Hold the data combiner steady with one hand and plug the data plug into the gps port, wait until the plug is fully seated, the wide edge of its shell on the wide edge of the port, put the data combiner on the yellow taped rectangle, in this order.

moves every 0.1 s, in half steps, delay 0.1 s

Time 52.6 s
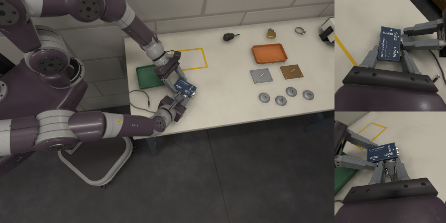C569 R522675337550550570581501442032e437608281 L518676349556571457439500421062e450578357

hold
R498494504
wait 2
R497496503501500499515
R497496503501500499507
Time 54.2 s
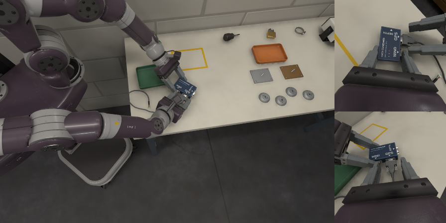C569 R519671333550550571581501442075e436601279 L519676349556571457439500421062e450578357

R466452455e493466487 L497480497e504480502
R462442450 L498458504500498500500
R460436447 L503440527500488500500
R459440450 L505438550500478500500
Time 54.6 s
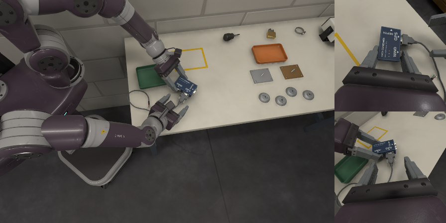C569 R512661323551550570581501441075e430587273 L519669351557571459442500419062e449572356

R468450459 L510456570500470500500
R474460466 L515478581499466499500
R483472475 L516492586499464499500
R487480482 L514498588501462499500
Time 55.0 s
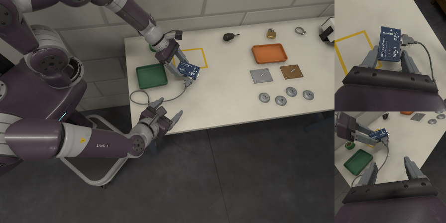C569 R507652316550550571581501441075e426578269 L522663367565571473462499407062e447569359

R490486490 L512500590501462499500
L509506584501462499500
Re501502501 L510522570501468499500e517518525
L505538550501478499500
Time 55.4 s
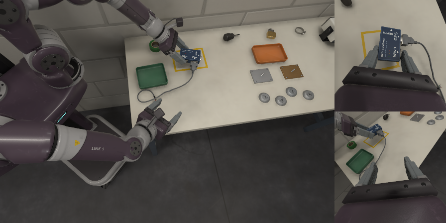C569 R506651315550550571581501442075e425576268 L525666384570571490487500401062e449572364

L500544527501488499500
L498540510
L497530500
L497522497
